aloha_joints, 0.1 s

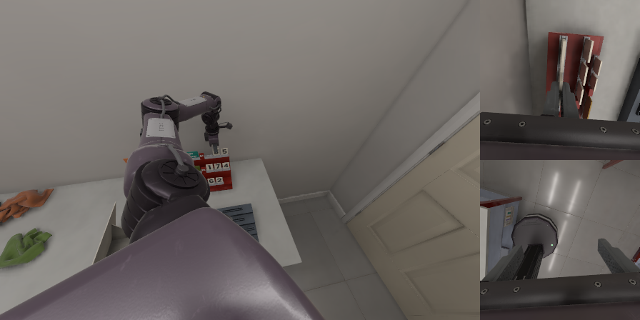R joints -19 125 23 122 -71 28 140, 398 -319 444, 0 0 -100, 0 -100 0, 110. L joints 54 82 -73 51 -72 8 -145, 342 695 230, 0 0 -100, -41 -91 0, 3. Torso joints 929. Base. Head 57 46. Camera 98 69 840, 37 58 -73, 84 -55 0
[0.951, 1.424, -1.280, 0.885, -1.259, 0.135, -2.529, 0.03, -0.339, 2.188, 0.406, 2.124, -1.237, 0.482, 2.438, 1.00, 0.929, 0.000, 0.000, 0.000, 0.994, 0.811]

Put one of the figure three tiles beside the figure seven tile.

[0.938, 1.412, -1.284, 0.873, -1.243, 0.142, -2.529, 0.00, -0.339, 2.188, 0.406, 2.124, -1.237, 0.482, 2.438, 1.00, 0.929, 0.000, 0.000, 0.000, 0.992, 0.811]
